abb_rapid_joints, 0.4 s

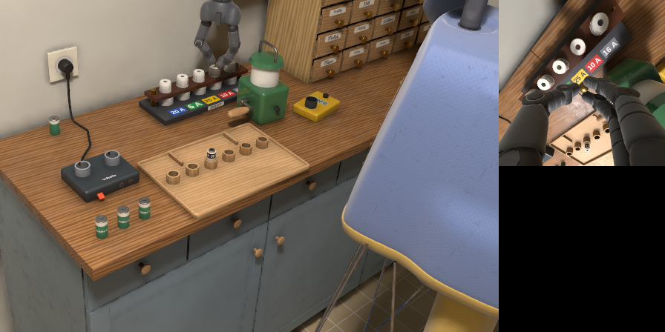R joints 126 31 -126 109 -65 23 -44, 740 -168 1007, 0 1 -100, -89 -46 0, 4, tips 0 -15 176, 15 12 178, -15 11 178. Torso joints 629. Camera -201 1221 1817, 41 -71 -57, -83 -55 9
MoveAbsJ [125.8,31.0,-125.8,108.9,-65.1,23.5,-43.7], vmax, fine, tool0;
g_MoveTo 3.6;
Set_thumb [0.0,-14.6,176.1];
Set_index [15.2,12.3,177.8];
Set_middle [-15.2,10.8,178.1];
Set_torso [629.0];

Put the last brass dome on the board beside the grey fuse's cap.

MoveAbsJ [126.0,38.6,-130.1,106.4,-66.9,21.6,-43.1], vmax, fine, tool0;
g_MoveTo 0.4;
Set_thumb [0.0,-12.0,175.2];
Set_index [15.2,9.1,176.6];
Set_middle [-15.2,9.6,177.7];
